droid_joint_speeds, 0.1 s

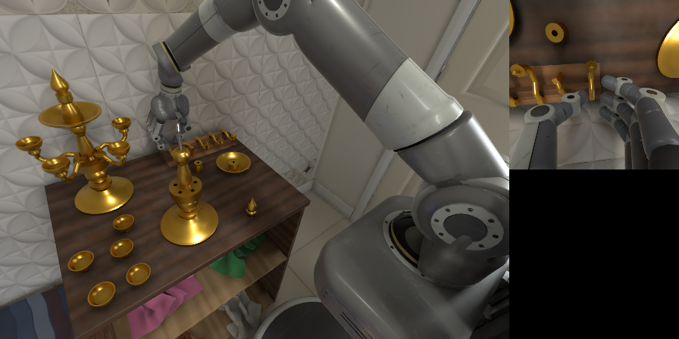R joints -15 53 -4 69 -7 55 -93, 778 175 96, 17 9 -98, 6 99 10, 20, tips 0 -22 176, 30 20 178, 0 20 178, -30 21 178. Torso joints 737. Base. Camera 57 399 571, 59 -50 -63, -59 -80 8

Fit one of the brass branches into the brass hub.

[0.04, 0.03, 0.05, 0.01, 0.01, -0.07, -0.11, 0.87, 0.000, 0.000, 0.000, 0.000, 0.000, 0.000, 0.000, 0.000, 0.000, 0.000, 0.000, 0.000, 0.000, 0.000, 0.000, 0.00]
